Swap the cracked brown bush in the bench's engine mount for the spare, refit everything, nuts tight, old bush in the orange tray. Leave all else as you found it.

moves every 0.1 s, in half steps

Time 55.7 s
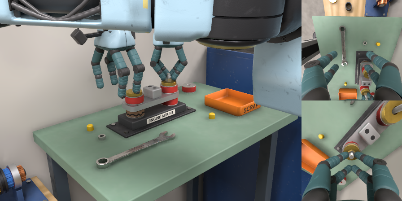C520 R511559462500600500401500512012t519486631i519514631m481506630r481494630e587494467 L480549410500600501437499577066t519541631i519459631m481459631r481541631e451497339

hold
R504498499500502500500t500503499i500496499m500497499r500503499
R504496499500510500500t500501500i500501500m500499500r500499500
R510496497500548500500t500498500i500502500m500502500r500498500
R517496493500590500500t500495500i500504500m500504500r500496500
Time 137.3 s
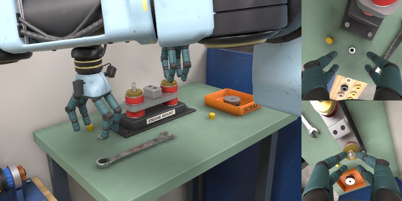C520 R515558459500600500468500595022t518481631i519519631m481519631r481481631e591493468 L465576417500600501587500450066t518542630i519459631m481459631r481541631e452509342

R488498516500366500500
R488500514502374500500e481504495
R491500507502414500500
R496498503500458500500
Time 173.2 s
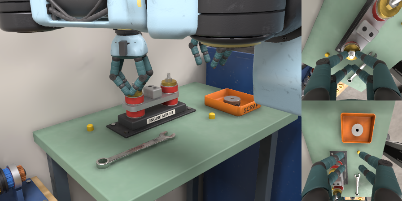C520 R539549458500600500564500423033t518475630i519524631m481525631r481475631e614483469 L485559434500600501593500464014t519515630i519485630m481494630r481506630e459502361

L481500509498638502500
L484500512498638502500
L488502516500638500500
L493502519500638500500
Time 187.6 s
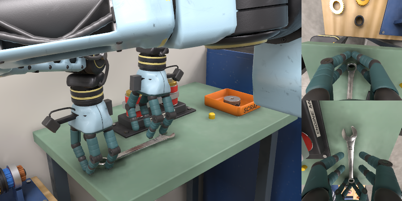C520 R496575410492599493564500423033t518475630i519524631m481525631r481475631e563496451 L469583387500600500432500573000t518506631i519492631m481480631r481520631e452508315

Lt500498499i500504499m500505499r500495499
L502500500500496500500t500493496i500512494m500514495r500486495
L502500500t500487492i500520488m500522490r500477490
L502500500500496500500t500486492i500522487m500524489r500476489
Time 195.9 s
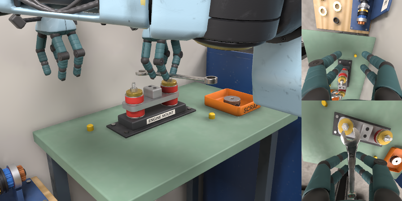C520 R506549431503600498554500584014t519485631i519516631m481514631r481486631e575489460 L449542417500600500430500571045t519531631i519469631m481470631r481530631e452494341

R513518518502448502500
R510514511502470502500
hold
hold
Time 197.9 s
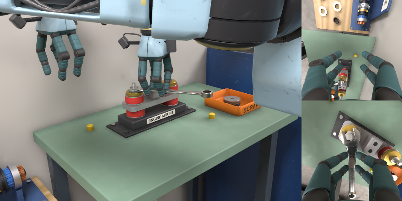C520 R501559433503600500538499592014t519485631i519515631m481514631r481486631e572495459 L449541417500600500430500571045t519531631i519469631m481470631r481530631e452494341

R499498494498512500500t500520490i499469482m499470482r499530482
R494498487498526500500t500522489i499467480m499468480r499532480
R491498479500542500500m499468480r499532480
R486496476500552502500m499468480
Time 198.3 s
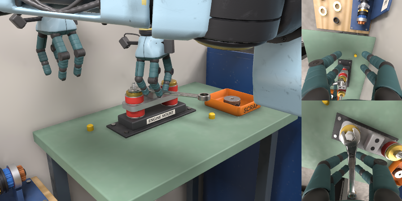C520 R500560431502600499554500584013t519486630i519515631m481514631r481487630e571495458 L449542417500600500430500571045t519531631i519469631m481470631r481530631e452494341

R482496472500558502500
R478498473500562500500
R474498475500562500500
R472498478500562500500
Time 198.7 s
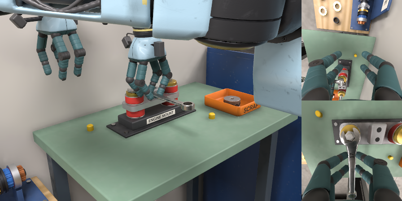C520 R497560427502600498578500563013t519486630i519515631m481514631r481487630e567495455 L450541417500600500430500571045t519531631i519469631m481470631r481530631e452494341

R473496482500556502500
R475496483500548502500
R476496487500544502500
R474498490500542502500i499466480m499466479r499530482
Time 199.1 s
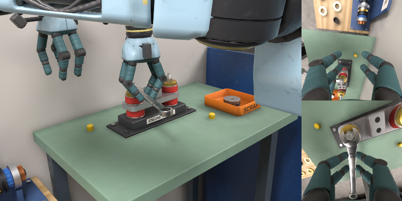C520 R493560424501600498595499532013t518486630i519516631m481515631r481488630e563495452 L450541418500600500430500571045t519531631i519469631m481470631r481530631e452494341

R476498491500536502500
R479496493500530502500
R481496495500522502500
R483496496498518502500
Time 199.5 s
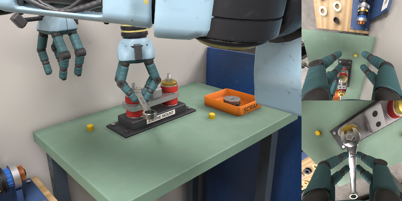C520 R490560423501600498599499516013t518486630i519516631m481516631r481488630e561495450 L450541418500600500430500571045t519531631i519469631m481470631r481530631e452494341

hold
hold
R492498497500502502500t501520491i499466480m499465479r499528483
hold
hold
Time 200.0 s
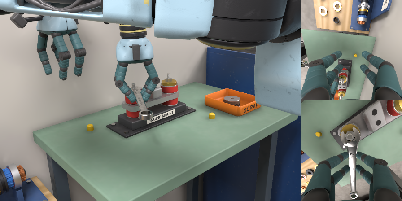C520 R490560423501600497599499513013t519487630i519516631m481516631r481488630e561495449 L450541418500600500430500571045t519531631i519469631m481470631r481530631e452494341

R502496500500490502500 Lm500499500
R510496501500480502500
R512498498500482502500
R511498494i499465480m499466479r499530482
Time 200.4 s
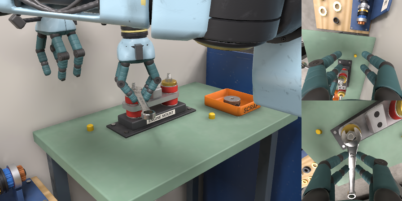C520 R490560423501600498598500521013t519487630i519516631m481514631r481487630e562495450 L449542417500600500430500571045t519531631i519469631m481470631r481530631e452494341

R512496486
R514494482
R514488482
R512480484i499465479m499467479r499531482 L504502501500494500500
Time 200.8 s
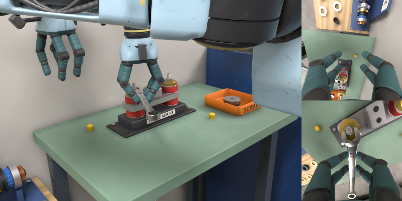C520 R492559421500600498598500522013t519486630i519516631m481514631r481487630e562494451 L449542417500600500430500571045t519531631i519469631m481469631r481530631e452494341

R511460492500496500500 L506520513500470500500
R515444504500490500500 L510540527500444500500
R537448533500468500500 L514556538500424500500
R564466561498444498500 L514564542500414502500
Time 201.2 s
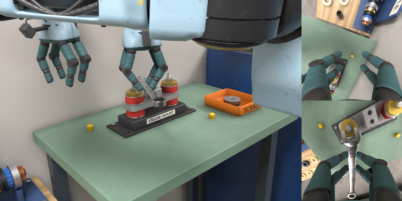C520 R495551421500600498596500529013t519486630i519516631m481514631r481487631e565490453 L450548421500600500412500548045t519531631i519469631m481469631r481530631e453496345

R585484581500426498500e581492559 L517566544500410502500
R592496590500418500500e592500559 L517566544500408502500
R594504589500414500500e595504553 L516564542502408500500
R592506588500416498500 L514564542502410500500
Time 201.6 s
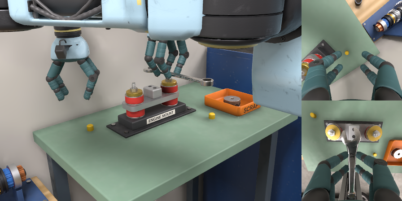C520 R510549437501600498571501571013t519486630i519516631m481514631r481487631e582490464 L453560429500600499400500493045t519531631i519469631m481469631r481530631e455501353

R587506580500420498500 L514564540502412500500
R579504573500428498500 L513562536500420502500
R568504563500438498500 L510554529502438502500
R556504554502448498500 L507546519502458502500
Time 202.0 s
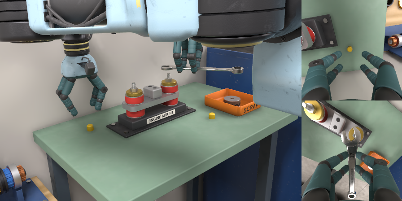C520 R524551451502600499532501595013t519486630i519516631m481514631r481487631e598492469 L455571437500600499416500446045t519531631i519469631m481469631r481530631e459506360

R545502542502460498500 L505528507502478500500
R533502530502470498500 L502512502
R520500515500482498500 L502502498500498500500
R509500507500492500500
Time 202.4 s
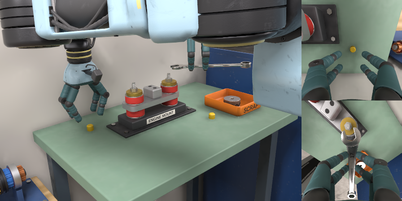C520 R531551457502600500511500599013t519486630i519516631m481514631r481487631e605493470 L455575438500600500421500438045t519531631i519469631m481469631r481530631e460508362

hold
R502498498
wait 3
R500498498
L499498496
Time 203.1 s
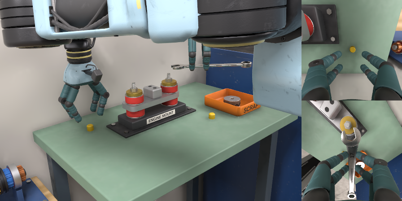C520 R531551457502600500511500599013t519486630i519516631m481514631r481487631e605493470 L455575438500600500421500438045t519531631i519469631m481469631r481530631e460508362

hold
hold
hold
R502516498500496500500t499519491i500467480m500468480r500530482
R500534500500492500500t499517492i500469482m500470482r500527484
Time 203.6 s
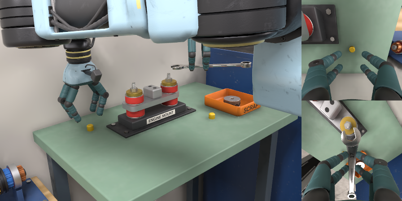C520 R531552457502600500510500599013t519486630i519516631m481514631r481487631e605493470 L455575438500600500421500438045t519531631i519469631m481469631r481530631e459508362

R502544500500492498500t499516493i500470484m500472484r500526486
R500538500t500515493i500472485m500473485r500525487
R498524498t500515494i500473486m500474486r500524488
R492510497r500523488
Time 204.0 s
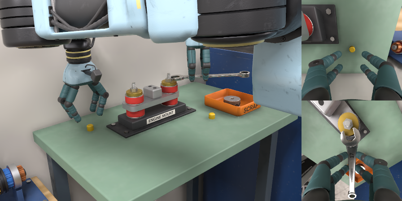C520 R531559457503600499507500600014t518486631i519516631m481514631r481486631e604496471 L455575438500600500421500438045t519531631i519469631m481469631r481530631e459508362

R487500494t500515494i500474487m500475486
R483498494t500514494m500475487
R483498492
R483498492
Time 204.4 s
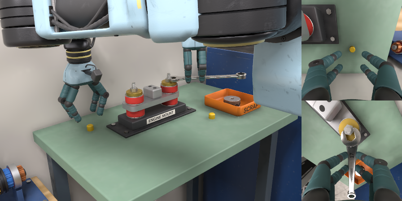C520 R528560457503600500507500600014t519486631i519516631m481514630r481486631e601497470 L455575438500600500421500438045t519531631i519469631m481469631r481530631e459508362

R487498494
R491498495
R495498497
hold
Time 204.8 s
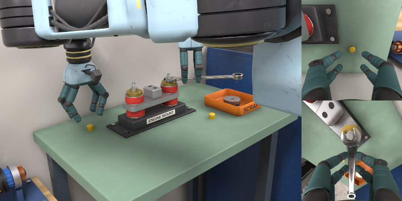C520 R526560457503600500507500600014t519486631i519516631m481514630r481486631e599497470 L455575438500600500421500438045t519531631i519469631m481469631r481530631e459508362

Rt500514495i500475488m500476488r500523489
hold
hold
R501498490500512502500t500519491i500467481m500470482r500530483
R500498484500526500500t500520490i500466480m500468480r500532481
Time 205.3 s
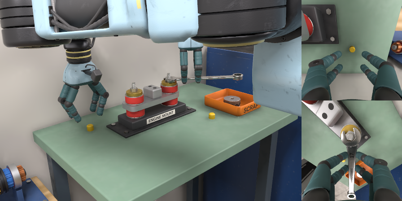C520 R525560456502600500511500599014t519486631i519516631m481514630r481486631e599497470 L455575438500600500421500438045t519531631i519469631m481469631r481530631e459508362

R496498474500542500500t500521490i500466479e490492497
R493496469500552500500
R491496467500558500500
R487496468500560500500
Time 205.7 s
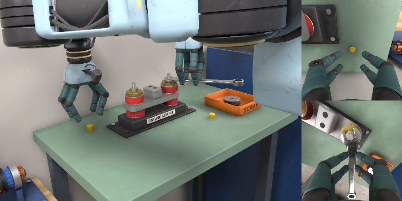C520 R525559452502600499538500593013t519486631i519516631m481514630r481486631e597496470 L455575438500600500421500438045t519531631i519469631m481469631r481530631e459508362

R483498466500560500500
R481498468500560500500
R480498473500554500500
R480496477500548500500
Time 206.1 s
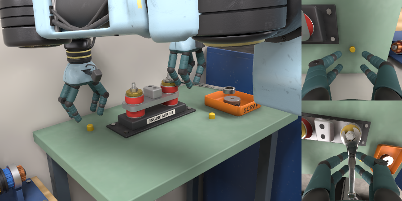C520 R521560447502600498572500570013t519486631i519516631m481514630r481486631e593495469 L455575438500600500421500438045t519531631i519469631m481469631r481530631e459508362

R481496479500542500500
R481498481500538500500
R481498483500534502500
R484496486500528502500
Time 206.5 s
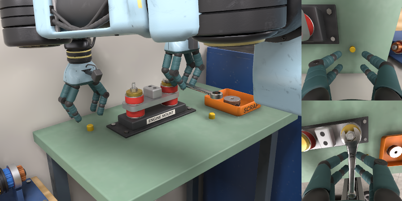C520 R518560444502600498586500551013t519486631i519516631m481514630r481487631e590495468 L455575438500600500421500438045t519531631i519469631m481469631r481530631e459508362

R486496488500522502500
R488496490500514500500
R491498491500508500500
hold
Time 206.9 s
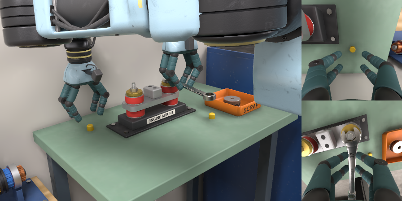C520 R517560444502600498590500543013t519486631i519516631m481514630r481487631e589495467 L455575438500600500421500438045t519531631i519469631m481469631r481530631e459508362

hold
hold
R493496493500504502500
R491496493500508502500
R486496490500516500500
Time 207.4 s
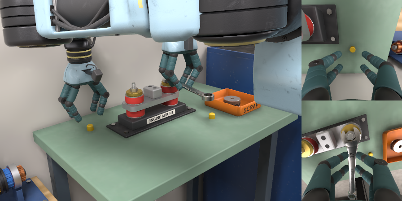C520 R517560443501600498592500540013t519486631i519516631m481514630r481487631e588495467 L455575438500600500421500438045t519531631i519469631m481469631r481530631e459508362

R482496488500524500500
R480498489500526500500
R480498491500524502500
R485496492500518502500
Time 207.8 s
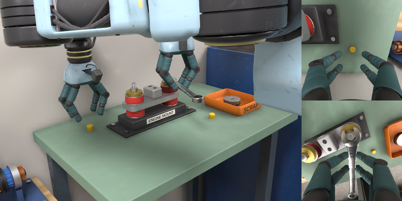C520 R515560443501600497597499526013t519486630i519516631m481515631r481487630e586495466 L455575438500600500421500438045t519531631i519469631m481469631r481530631e459508362

R487496492500512502500
hold
hold
hold
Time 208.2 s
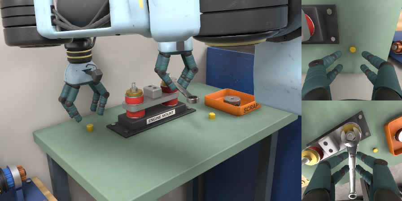C520 R514560442501600497598500521013t519486630i519516631m481515631r481488630e586495466 L455575438500600500421500438045t519531631i519469631m481469631r481530631e459508362

R491496493500502500500
R489496494500508500500
R485496494500514502500t500519491i499465479m499466479r499530482
R483498492500520502500
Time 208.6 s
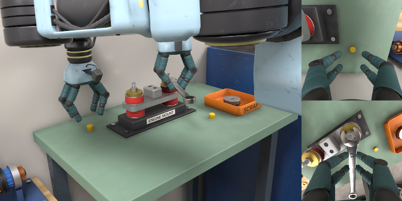C520 R513560442501600497599500515013t519486630i519516631m481515631r481488630e585495466 L455575438500600500421500438045t519531631i519469631m481469631r481530631e459508362

R481498493500522502500
R481496495500520502500
R483496494500516502500
R485496494500512502500
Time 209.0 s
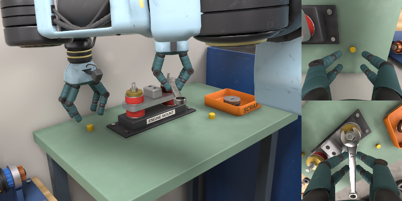C520 R512560442500600497600500504013t519486630i519516631m481515631r481488630e583496465 L455575438500600500421500438045t519531631i519469631m481469631r481530631e459508362

hold
hold
hold
L497516494t500495500i500505500m500505500r500495500
L497532494
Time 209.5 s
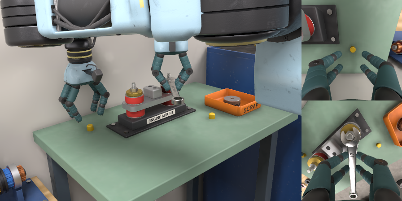C520 R511560442500600497600500501013t519486630i519516631m481516631r481488630e583496465 L455576438500600500421500438044t519530631i519470631m481470631r481530631e460508362

L497540494t500495500i500506500m500505500r500495500
L499536496t500495500i500506500m500506500r500494500
L499522494t500495500i500506500m500506500r500494500
L497510494t500495500i500506500m500506500r500494500
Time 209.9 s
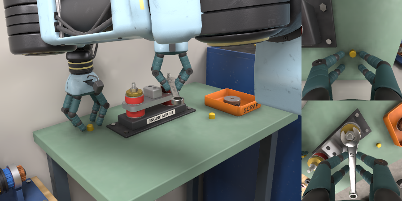C520 R511560442500600497600500501013t519486630i519516631m481516631r481488630e583496465 L455582437500600499421500438030t519523631i519477631m481477631r481523631e460511362

Lt500495500i500506500m500506500r500494500
L497500496t500495500i500506500m500506500r500494500
Lt500495500i500506500m500506500r500494500
Ri499465479m499465479r499529483 Lt500495500i500506500m500506500r500494500
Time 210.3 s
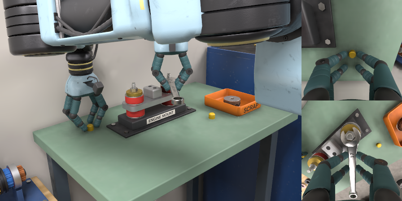C520 R511560442500600497600500501013t519486630i519516631m481516631r481488630e583496465 L455582437500600500421500438018t519517631i519483631m481483631r481516631e460511362

Lt500495500i500506500m500506500r500494500
Lt500499500i500501500m500506500r500494500
Lm500506500r500494500
Li500501499m500506500r500494500
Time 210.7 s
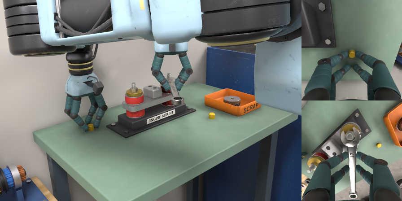C520 R511560442500600497600500501013t519486630i519516631m481516631r481488630e583496465 L455582437500600500421500438015t519516632i519485632m481490631r481510631e460511362

Lm500506500r500494500
Lt500496499i500506498m500503498r500497498
Lt500494498i500510497m500506497r500494497
Lt500495498i500507497m500503497r500497497
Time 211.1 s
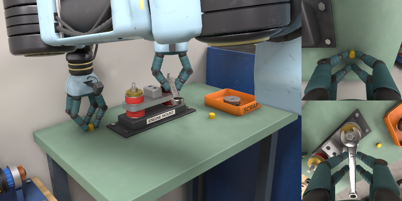C520 R511560442500600497600500501013t519486630i519516631m481516631r481488630e583496465 L455582437500600500421500438013t519515631i519486631m481493631r481506631e460511362

Li500507498m500504498r500496498
Lt500495499
hold
hold
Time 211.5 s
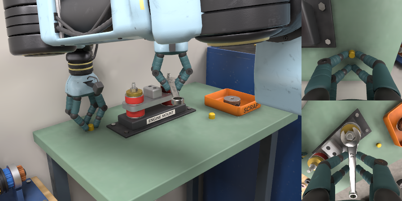C520 R511560442500600497600500501013t519486630i519516631m481516631r481488630e583496465 L455582437500600500421500438013t519514631i519486632m481493630r481506630e460511362

L497494496
L497488496i500508497
Ri499465478m499465478r499529482 L497478496i500509497
Ri499465478m499465478r499529482 L499470496t500495498m500505498r500495498
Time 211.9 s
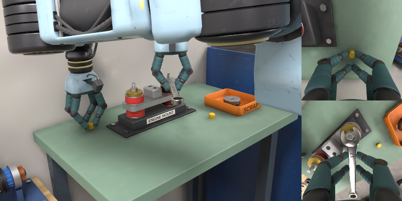C520 R511560442500600497600500501013t519486630i519516631m481516631r481488630e583496465 L455580437500600500421500438013t519514632i519486632m481493630r481506630e460510362

Ri499465478m499465478r499529482 L499462496
Ri499465479m499465479r499529483 L499460496
Ri499465479m499465479r499529483 L497470496
Rt501519491i499465478m499465478r499529482
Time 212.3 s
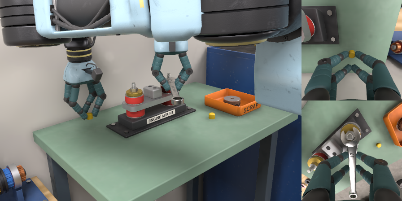C520 R511560442500600497600500501013t519486630i519516631m481516631r481488630e583496465 L455574437500600500421500438012t519514631i519486632m481493630r481506630e459507361

Ri499465478m499465478r499529482 L497496496i500509497
Ri499465478m499465478r499529482
Ri499465479m499465479r499529483 Lm500506498r500494498
Ri499465479m499465479r499529483 Lt500494498i500510497
Ri499465478m499465478r499529482
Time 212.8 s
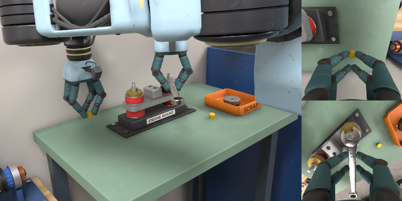C520 R511560442500600497600500501013t519486630i519516631m481516631r481488630e583496465 L455573437500600500421500438012t519514631i519486632m481493631r481506631e459507361

Ri499465478m499465478r499529482 Lr500494497
Ri499465478m499465478r499529482 L495502495i500510496m500506497
Ri499465479m499465479r499529483
Rt500519491i499465479m499465478r499529483
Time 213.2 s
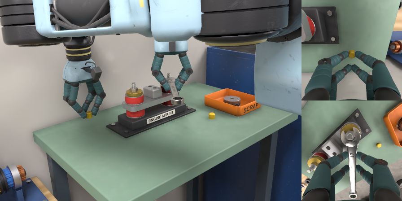C520 R511560442500600497600500501013t519486630i519516631m481515631r481488630e583496465 L455574437500600500421500438012t519514631i519486632m481494631r481506630e459507361

L497500496m500507497r500493497
Li500511496
hold
R495496497500496500500 L497490492502508500500
R504496497500488500500 L498466484502526500500
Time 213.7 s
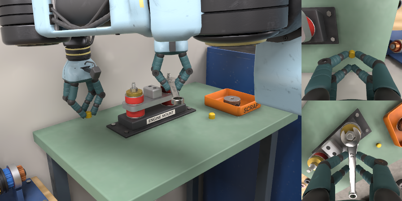C520 R511560442501600497600500502013t519486630i519516631m481515631r481488630e583496465 L455573437500600500420500441012t519514631i519486632m481494630r481506630e459507361

R509498495500484500500 L496448472500550500500
R509498491e508494503 L496444462500572500500
R508496487i499465478m499466478r499530481 L498448456500584500500
R508494483500496502500 L497452454500590500500
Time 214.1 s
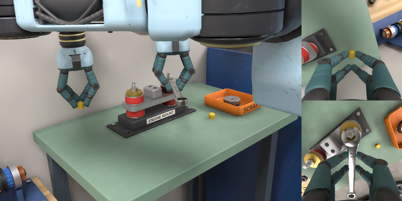C520 R512559441500600497600500508013t519486630i519516631m481514630r481486631e584495466 L454563431500600501402500481012t519514631i519486632m481494630r481506630e455503354

R507492481 L498454456498592500500
R507488481500498500500 L498454458498592500500
R506474483500500500500i499465478m499467479r499531481 L498454458498592500500
R502450486500504500500 L496454456498592500500
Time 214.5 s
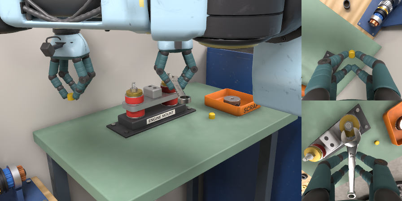C520 R513556438500600497600500509013t519486631i519515631m481514630r481486631e585494466 L453555423500600500407499538012t519514631i519486632m481494630r481506630e453500347

R490442473500522500500 L496456456500590500500
R470458446502550500500 L498458460500582500500
R454490422502576500500 L500466470500564500500
R444520409502588500500 L499482482498536500500
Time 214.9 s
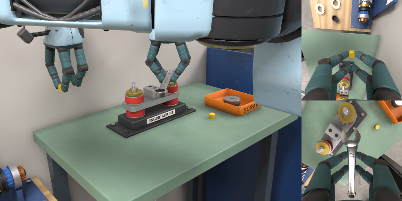C520 R507551428500600499597500476013t519486631i519515630m481514630r481486631e578490462 L452548417500600501435499576012t519514631i519486632m481494630r481506630e451498340

R447550411500586500500
R454578422500576500500
R464594436500562500500
R474598449500550502500 L506498499500500500500
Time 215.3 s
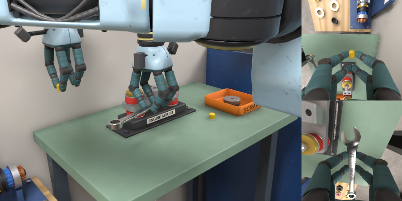C520 R498565414500600499576499435013t519486631i519515630m481514630r481486631e565494453 L452548416500600500437500578012t519514631i519486632m481494630r481506630e451498340

R480592462500538502500
R488582475500524502500 L504498499
R496570486500514502500
R501556496
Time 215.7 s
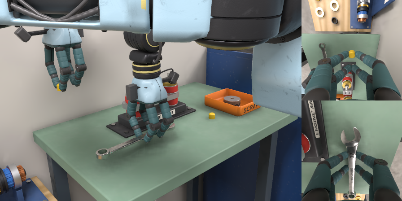C520 R496579410500600500566500425013t519486631i519515630m481514630r481486631e559502448 L452548416500600500437500578012t519514631i519486632m481494630r481506630e451498340

R502538500
hold
hold
hold
hold
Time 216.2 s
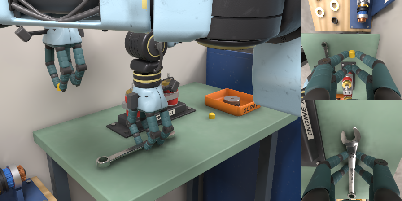C520 R496583410499600500566500424013t519486631i519515630m481514630r481486631e559504447 L452548416500600500437500578012t519514631i519486632m481494630r481506630e451498340

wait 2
L506498501
L507496503
L507496503
hold
